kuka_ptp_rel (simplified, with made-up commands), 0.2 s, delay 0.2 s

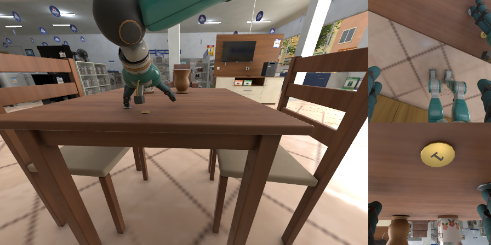R joints 131 41 -103 110 49 -84 27, 597 -43 785, 72 -16 -67, 18 98 -4, 126, tips 0 -75 146, 12 77 145, -12 74 147. L joints 150 74 -87 107 -60 97 -24, 458 163 985, 0 0 -100, 0 -100 0, 126, tips 0 75 145, 12 -74 147, -12 -74 147. Torso joints 307. Camera 174 -28 866, 89 -28 -37, -30 -95 0

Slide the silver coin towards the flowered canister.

R: PTP_REL {A1 -1.17, A2 -1.53, A3 0.81, A4 -8.90, A5 0.60, A6 4.29, A7 -5.92}
